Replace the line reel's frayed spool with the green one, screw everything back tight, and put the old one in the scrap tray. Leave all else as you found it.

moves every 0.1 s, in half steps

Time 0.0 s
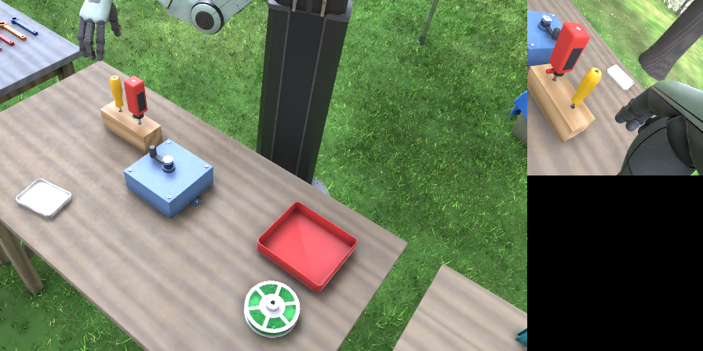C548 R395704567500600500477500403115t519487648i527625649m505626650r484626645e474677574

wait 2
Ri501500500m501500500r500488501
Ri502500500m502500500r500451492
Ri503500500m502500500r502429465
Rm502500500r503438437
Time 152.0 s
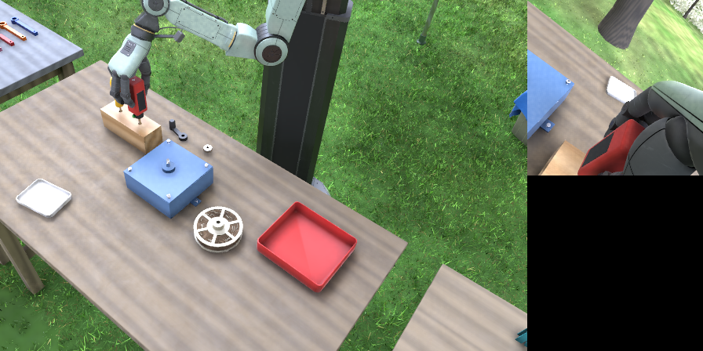C548 R424713517500600500440500420036t519529648i531583650m508584650r487552568e518686552

hold
hold
hold
hold
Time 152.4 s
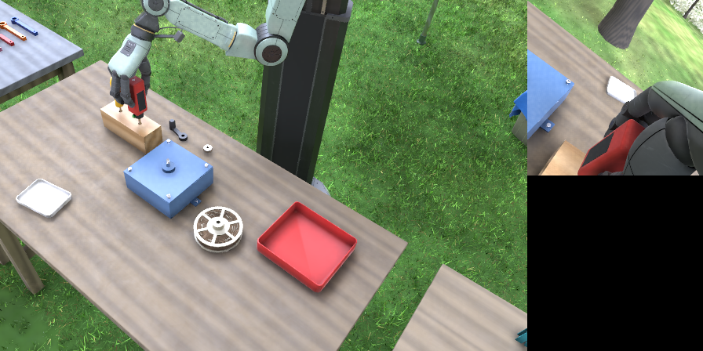C548 R424713517500600500440500420036t519529648i531583650m508584650r487552568e518686552

hold
hold
hold
hold
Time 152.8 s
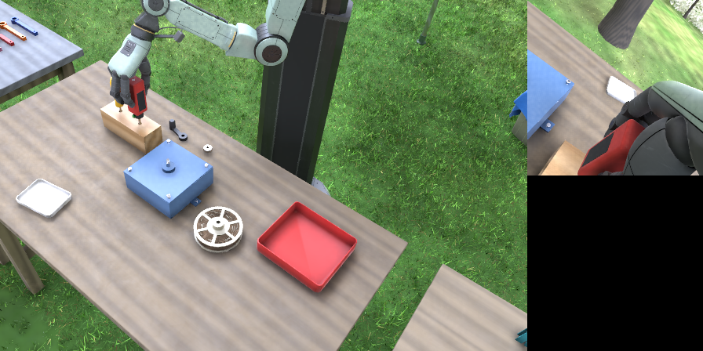C548 R424713517500600500440500420036t519529648i531583650m508584650r487552568e518686552

hold
hold
hold
hold
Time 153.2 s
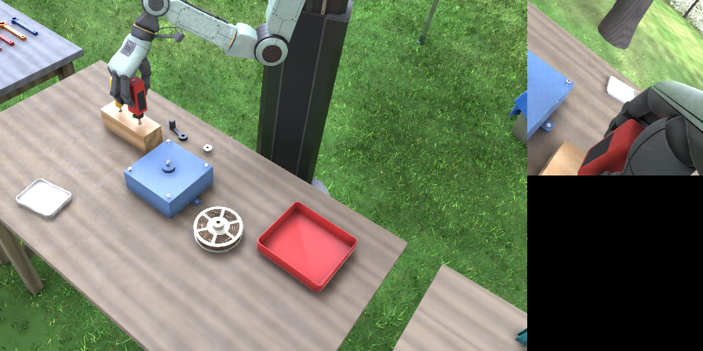C548 R424713517500600500440500420036t519529648i531583650m508584650r487552568e518686552

Ri497478493
hold
hold
hold
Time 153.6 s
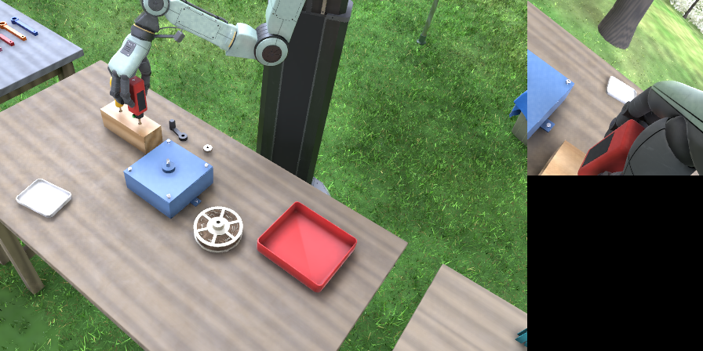C548 R424713517500600500440500420036t519529648i531583650m508584650r487552568e518686552

Rt505540485m500480492
hold
hold
hold
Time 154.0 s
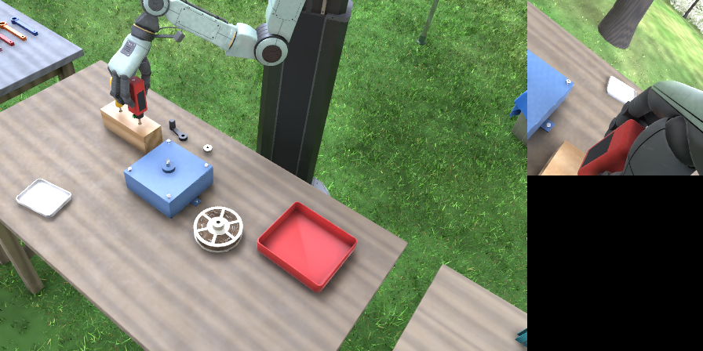C548 R424713517500600500440500420036t519529648i531583650m509584650r487552568e518686552

hold
hold
hold
hold
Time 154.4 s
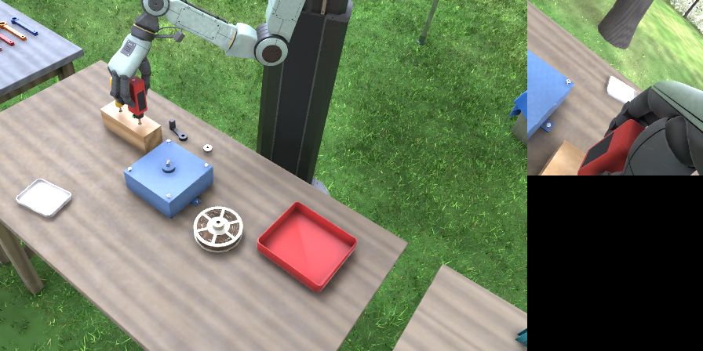C548 R424713517500600500440500420036t519529648i531583650m509584650r487552568e518686552

hold
hold
hold
hold
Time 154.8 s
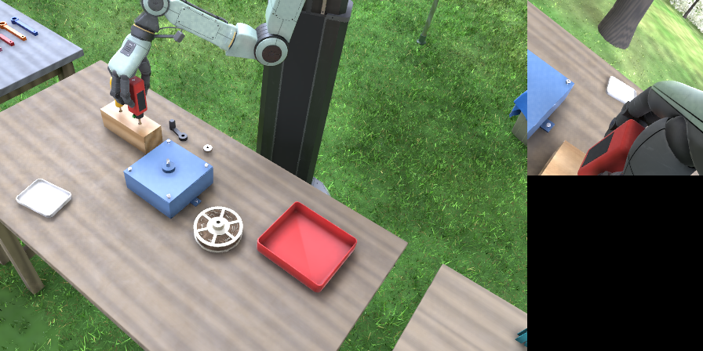C548 R424713517500600500440500420036t519529648i531583650m509584650r487552568e518686552

hold
hold
hold
hold
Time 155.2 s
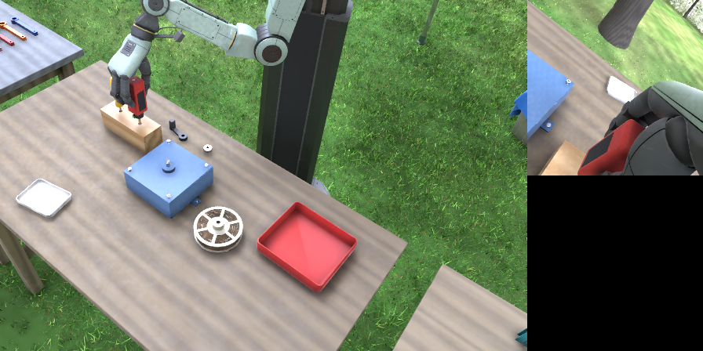C548 R424713517500600500440500420036t519529648i531583650m509584650r487552568e518686552

hold
hold
hold
hold
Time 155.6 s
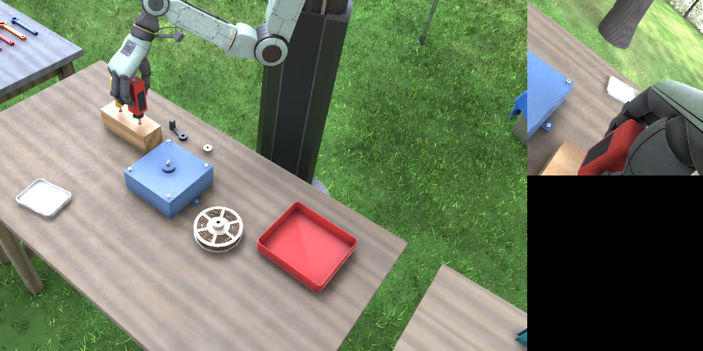C548 R424713517500600500440500420036t519529648i531583650m509584650r487552568e518686552

Rt506539486
hold
hold
hold
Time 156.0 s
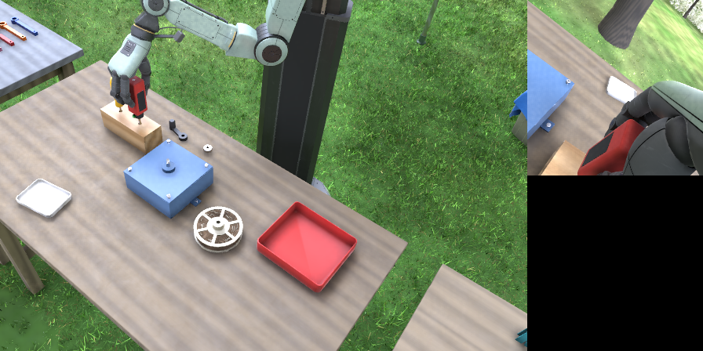C548 R424713517500600500440500420036t520529649i531583650m509583650r487552568e518686552

hold
hold
hold
hold
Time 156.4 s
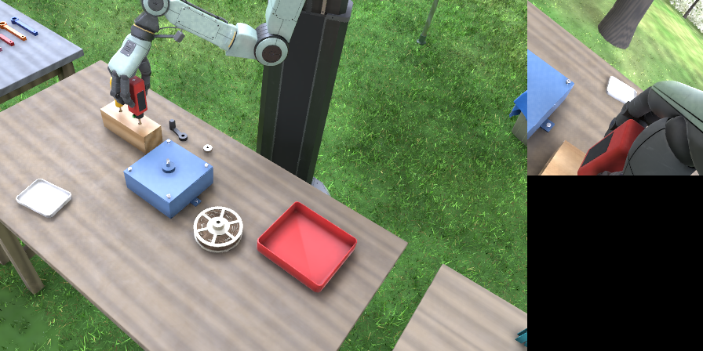C548 R424713517500600500440500420036t520529649i531583650m509583649r487552568e518686552

hold
hold
hold
hold
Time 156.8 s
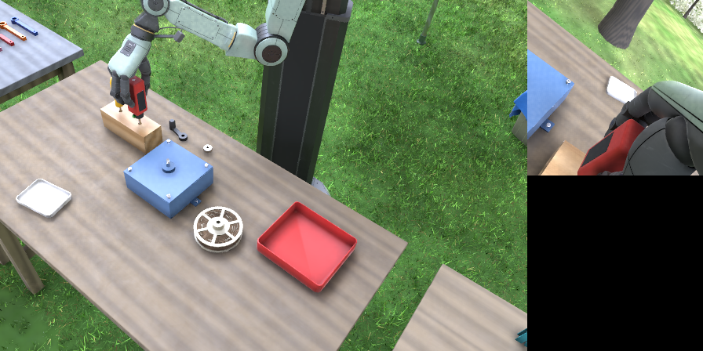C548 R424713517500600500440500420036t520529649i531583650m509583649r487552568e518686552

hold
hold
hold
hold
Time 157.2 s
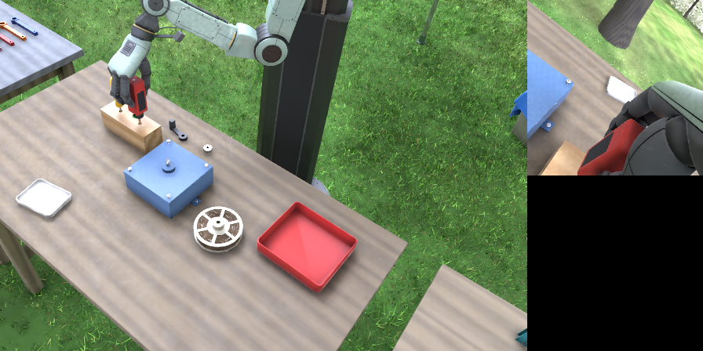C548 R424713517500600500440500420036t520529649i531583650m509583649r487552568e518686552

hold
hold
hold
hold
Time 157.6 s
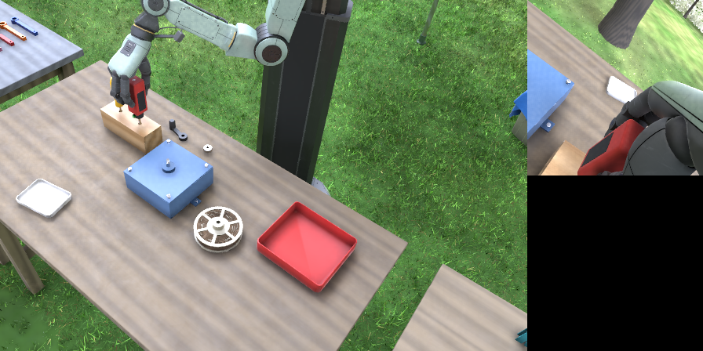C548 R424713517500600500440500420036t520529649i531583650m509583649r487552568e518686552

hold
hold
hold
hold
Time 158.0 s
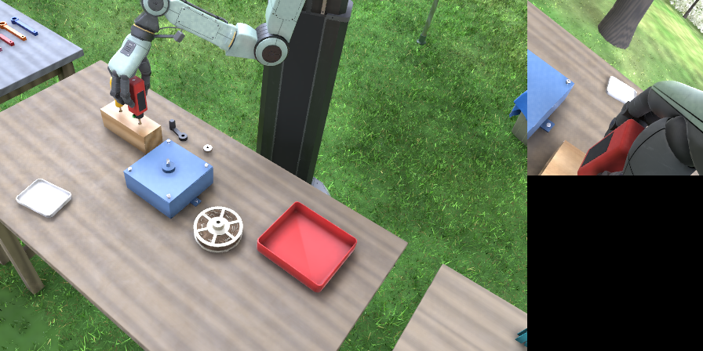C548 R424713517500600500440500420036t520529649i531583650m509583649r487552568e518686552

hold
hold
hold
hold
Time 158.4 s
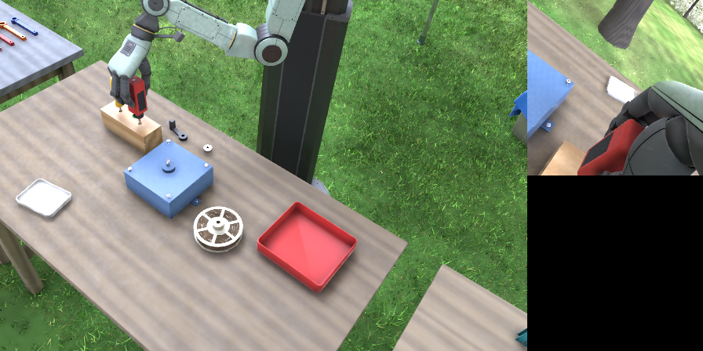C548 R424713517500600500440500420036t520529649i531583650m509583649r487552568e518686552

hold
hold
hold
hold
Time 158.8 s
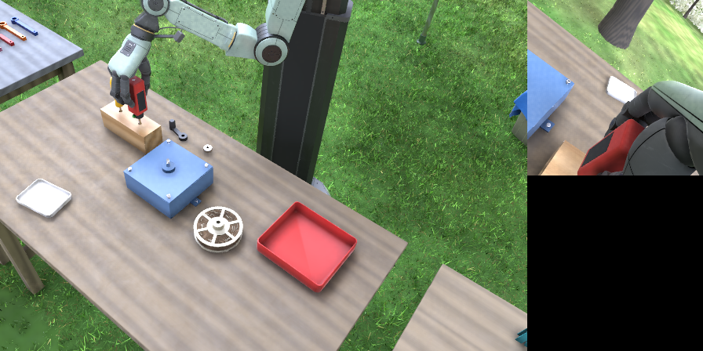C548 R424713517500600500440500420036t520529649i531583650m509583649r487552568e518686552

hold
hold
hold
hold
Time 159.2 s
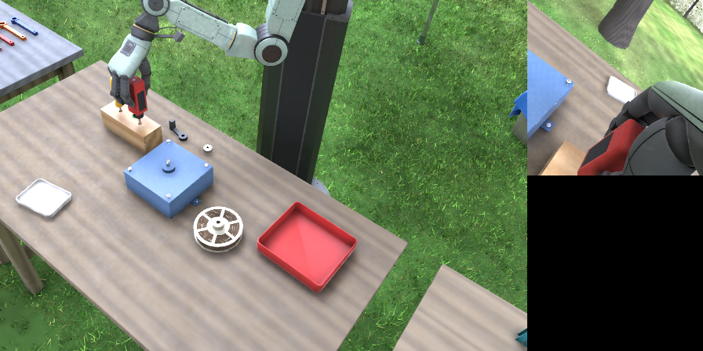C548 R424713517500600500440500420036t520529649i531583650m509583649r487552568e518686552

hold
hold
hold
hold
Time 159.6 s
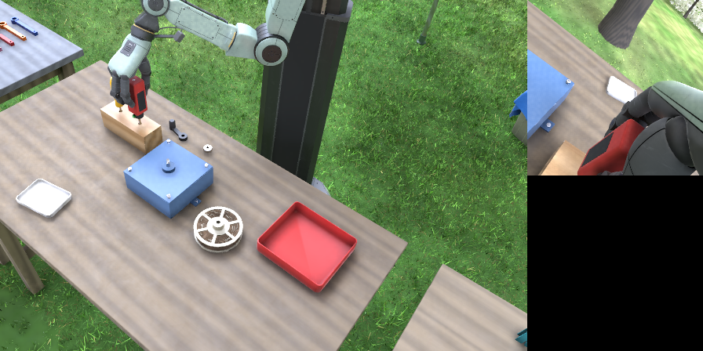C548 R424713517500600500440500420036t520529649i531583650m509583649r487552568e518686552

hold
hold
hold
hold
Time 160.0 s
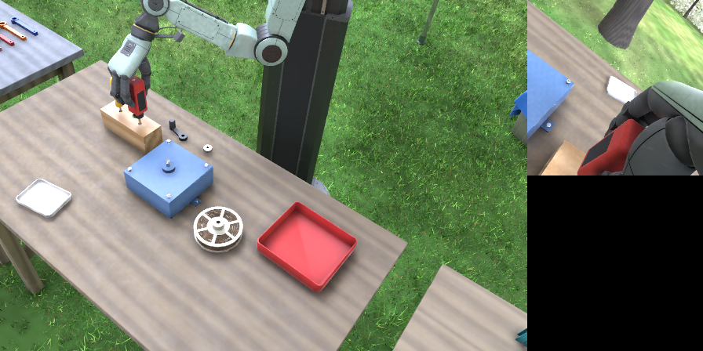C548 R424713517500600500440500420036t520529649i531583650m509583649r487552568e518686552

hold
hold
hold
hold
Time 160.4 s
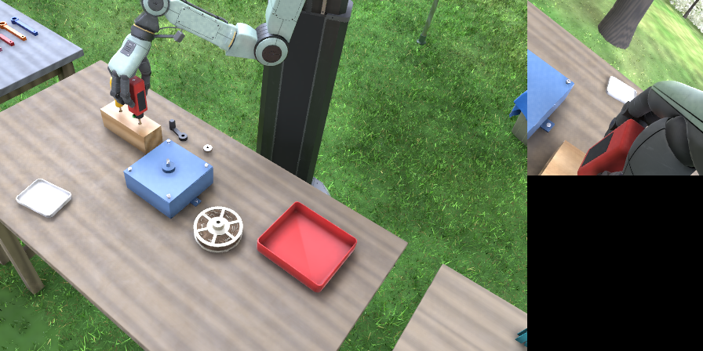C548 R424713517500600500440500420036t520529649i531583650m509583649r487552568e518686552

hold
Rt504540485m498481493
hold
hold
